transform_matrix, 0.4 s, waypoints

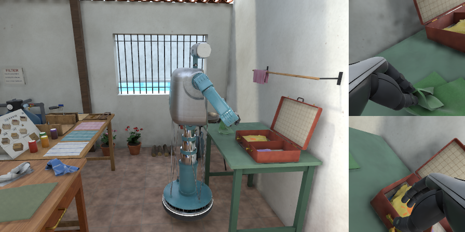R 344 -102 168, 14 4 -99, 96 26 14, 32, tips 15 23 124, 21 70 125, 4 71 125. L 378 245 108, -5 -35 -93, -99 14 0, 2, tips 15 -35 126, 21 -49 125, 5 -53 126. Base. Camera -271 -1627 682, 9 96 -27, 100 -9 0
right matrix: -0.260 0.956 0.135 0.344 0.966 0.257 0.037 -0.102 0.001 0.140 -0.990 0.168; gripper: 0.032; thumb: 0.015 0.023 0.124; index: 0.021 0.070 0.125; middle: 0.004 0.071 0.125
left matrix: -0.129 -0.990 -0.049 0.378 -0.925 0.138 -0.355 0.245 0.358 0.000 -0.934 0.108; gripper: 0.002; thumb: 0.015 -0.035 0.126; index: 0.021 -0.049 0.125; middle: 0.005 -0.053 0.126
base: 0.000 0.000 0.000

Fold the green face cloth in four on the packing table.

right thumb: 0.015 0.023 0.125
left matrix: -0.128 -0.990 -0.053 0.376 -0.909 0.138 -0.392 0.269 0.396 -0.002 -0.918 0.083; gripper: 0.000; thumb: 0.019 -0.068 0.111; index: 0.019 -0.030 0.116; middle: 0.005 -0.043 0.120
